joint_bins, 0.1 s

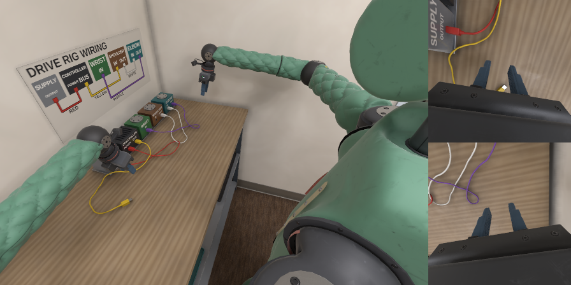R joints 81 56 -75 91 83 -87 9, 878 -407 990, 16 8 -98, 42 -91 0, 36. L joints 75 52 -78 114 83 -74 -8, 735 163 918, 13 -31 -94, -93 -37 -1, 36. Torso joints 631. Base. Camera 137 334 1485, 52 -57 -64, -74 -67 0

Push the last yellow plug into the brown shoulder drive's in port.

128 128 128 128 128 128 128 83 126 133 129 129 137 124 93 83 128 128 128 128
